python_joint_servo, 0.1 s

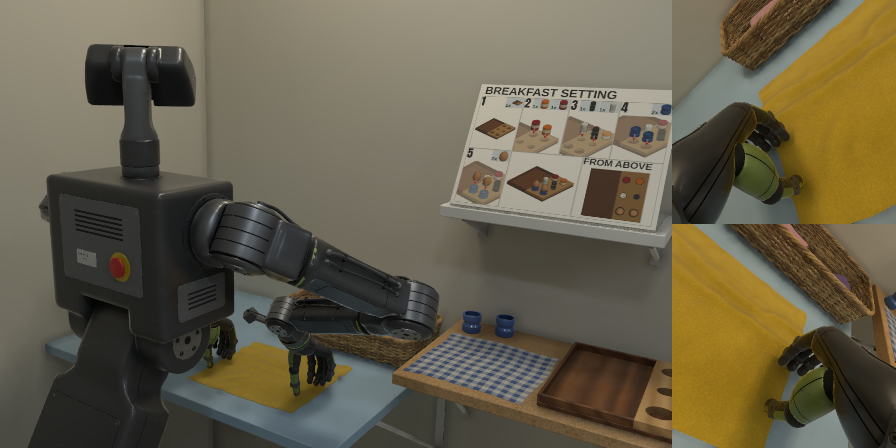R joints 58 37 -104 120 12 -78 98, 375 -89 30, -1 1 -100, 100 5 0, 45, tips 15 17 125, 21 77 126, 4 77 125, -13 77 121, -28 79 109. L joints 47 49 -93 124 9 -76 91, 364 157 27, -2 0 -100, -100 -3 2, 45, tips 15 -17 124, 21 -77 125, 4 -77 125, -12 -77 121, -27 -79 109. Torso joints 473. Base. Camera -708 -872 707, 81 53 -23, 55 -83 2
right.servo_j([1.012, 0.644, -1.815, 2.097, 0.215, -1.363, 1.704])
right.gripper.move(0.045)
right.move_thumb(0.015, 0.017, 0.125)
right.move_index(0.021, 0.077, 0.126)
right.move_middle(0.004, 0.077, 0.125)
right.move_ring(-0.013, 0.077, 0.121)
right.move_little(-0.028, 0.079, 0.109)
left.servo_j([0.821, 0.857, -1.624, 2.171, 0.162, -1.333, 1.590])
left.gripper.move(0.045)
left.move_thumb(0.015, -0.017, 0.124)
left.move_index(0.021, -0.077, 0.125)
left.move_middle(0.004, -0.077, 0.125)
left.move_ring(-0.012, -0.077, 0.121)
left.move_little(-0.027, -0.079, 0.109)
torso.move(0.473)
base.move(0.000, 0.000, 0.000)

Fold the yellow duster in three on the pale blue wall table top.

right.servo_j([1.009, 0.641, -1.814, 2.087, 0.213, -1.357, 1.703])
right.move_ring(-0.012, 0.077, 0.121)
right.move_little(-0.028, 0.078, 0.109)
left.servo_j([0.820, 0.855, -1.623, 2.164, 0.162, -1.328, 1.589])
